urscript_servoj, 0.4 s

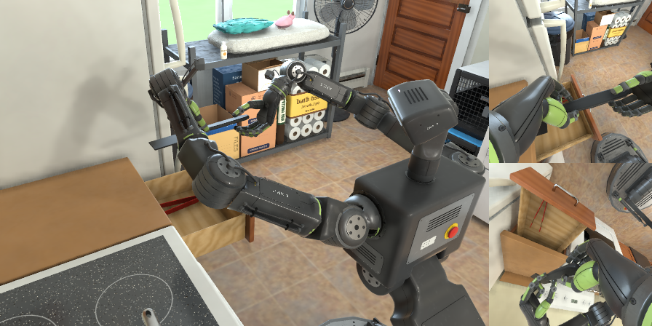R joints 102 -6 -63 58 -71 73 -13, 481 246 364, 6 99 -8, -18 -7 -98, 27, tips 15 27 124, 21 68 125, 4 69 125, -12 70 122, -27 72 109. L joints -33 123 51 68 136 -81 19, 490 355 369, -19 -54 -82, -98 4 20, 10, tips 15 -30 124, 15 -66 125, 6 -45 63, -10 -43 56, -22 -42 51. Torso joints 253. Camera -461 793 908, 72 -44 -54, -51 -86 1
servoj([1.7734, -0.0966, -1.1081, 1.0165, -1.2399, 1.2827, -0.2331]) # right
rq_move(184) # right
set_thumb([0.015, 0.027, 0.124]) # right
set_index([0.021, 0.068, 0.125]) # right
set_middle([0.004, 0.069, 0.125]) # right
set_ring([-0.012, 0.070, 0.122]) # right
set_little([-0.027, 0.072, 0.109]) # right
servoj([-0.5712, 2.1421, 0.8925, 1.1883, 2.3820, -1.4092, 0.3390]) # left
rq_move(227) # left
set_thumb([0.015, -0.030, 0.124]) # left
set_index([0.015, -0.066, 0.125]) # left
set_middle([0.006, -0.045, 0.063]) # left
set_ring([-0.010, -0.043, 0.056]) # left
set_little([-0.022, -0.042, 0.051]) # left
set_torso([0.253])

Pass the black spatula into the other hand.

servoj([1.7738, -0.0975, -1.1078, 1.0152, -1.2400, 1.2842, -0.2333]) # right
rq_move(213) # right
set_thumb([0.015, 0.032, 0.124]) # right
set_index([0.021, 0.061, 0.125]) # right
set_middle([0.004, 0.062, 0.125]) # right
set_ring([-0.012, 0.059, 0.122]) # right
set_little([-0.027, 0.064, 0.110]) # right
rq_move(255) # left
set_thumb([0.016, -0.043, 0.120]) # left
set_index([0.017, -0.054, 0.121]) # left
